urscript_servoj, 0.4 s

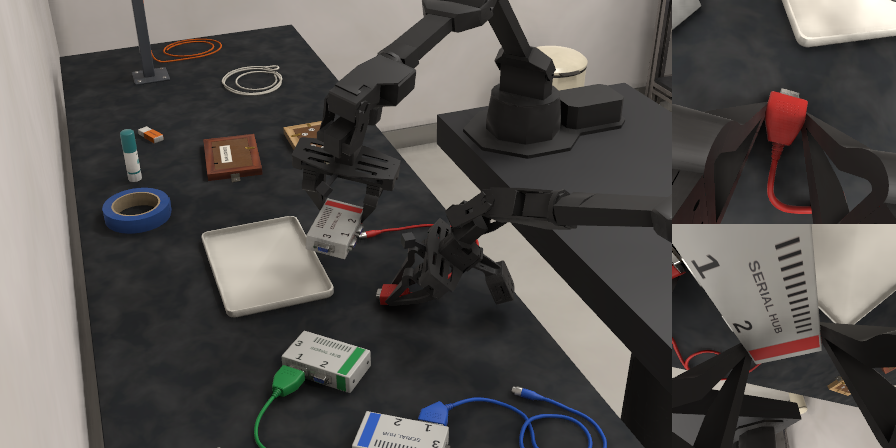R joints 36 41 59 -12 91 162, 490 -212 99, -2 -28 -96, 82 -56 14, 59. L joints 62 59 50 -36 42 -125, 451 -92 16, 60 -29 -75, -46 -89 -3, 32. Camera 811 897 773, -23 -82 -52, -96 29 -4
servoj([0.6279, 0.7144, 1.0333, -0.2165, 1.5835, 2.8300]) # right
rq_move(25) # right
servoj([1.0793, 1.0232, 0.8773, -0.6321, 0.7243, -2.1795]) # left
rq_move(131) # left

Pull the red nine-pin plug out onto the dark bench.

rq_move(43) # right
servoj([1.0794, 1.0340, 0.8771, -0.6488, 0.7047, -2.1582]) # left
rq_move(147) # left
